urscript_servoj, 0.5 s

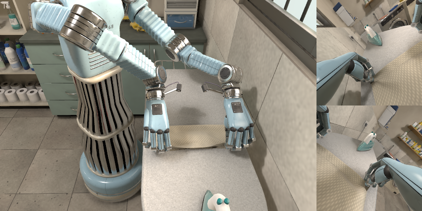R joints 104 30 -120 99 -121 79 -36, 559 -107 909, 0 0 -100, 75 -66 0, 0, tips 16 80 126, 25 92 128, 7 92 128, -11 90 123, -28 93 106. L joints 58 18 -12 46 54 -56 -36, 723 66 908, 0 0 -100, -75 66 0, 0, tips 16 -77 127, 25 -90 127, 7 -90 127, -11 -90 122, -27 -93 106. Torso joints 426. Camera 897 -482 1520, -53 55 -65, 72 69 1
servoj([1.8078, 0.5170, -2.1024, 1.7287, -2.1045, 1.3727, -0.6311]) # right
rq_move(255) # right
set_thumb([0.016, 0.080, 0.126]) # right
set_index([0.025, 0.092, 0.128]) # right
set_middle([0.007, 0.092, 0.128]) # right
set_ring([-0.011, 0.090, 0.123]) # right
set_little([-0.028, 0.093, 0.106]) # right
servoj([1.0156, 0.3160, -0.2042, 0.8115, 0.9387, -0.9811, -0.6331]) # left
rq_move(255) # left
set_thumb([0.016, -0.077, 0.127]) # left
set_index([0.025, -0.090, 0.127]) # left
set_middle([0.007, -0.090, 0.127]) # left
set_ring([-0.011, -0.090, 0.122]) # left
set_little([-0.027, -0.093, 0.106]) # left
set_torso([0.426])

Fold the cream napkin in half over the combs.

servoj([1.8059, 0.5154, -2.1029, 1.7275, -2.1056, 1.3728, -0.6295]) # right
rq_move(159) # right
set_thumb([0.016, 0.062, 0.128]) # right
set_index([0.025, 0.119, 0.127]) # right
set_middle([0.007, 0.120, 0.127]) # right
set_ring([-0.011, 0.119, 0.123]) # right
set_little([-0.028, 0.122, 0.107]) # right
servoj([1.0167, 0.3143, -0.2034, 0.8038, 0.9404, -0.9770, -0.6388]) # left
rq_move(151) # left
set_thumb([0.016, -0.059, 0.128]) # left
set_index([0.025, -0.119, 0.127]) # left
set_middle([0.007, -0.120, 0.127]) # left
set_ring([-0.011, -0.119, 0.122]) # left
set_little([-0.028, -0.121, 0.107]) # left
